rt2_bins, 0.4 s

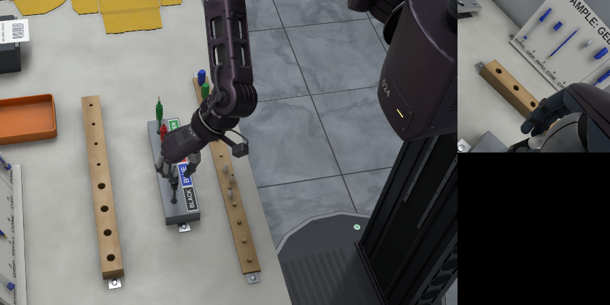R 509 -30 133, 0 0 -100, 100 0 0, 16, tips 13 27 104, 20 52 105, 5 57 107, -8 34 55, -18 33 50. Base. Camera 670 664 1146, -21 -57 -80, -96 27 6

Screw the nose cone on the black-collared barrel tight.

0 141 115 128 129 127 135 211 128 128 128 128 128 128 128 127 128 128 128 128 128 128 128 128 128 128
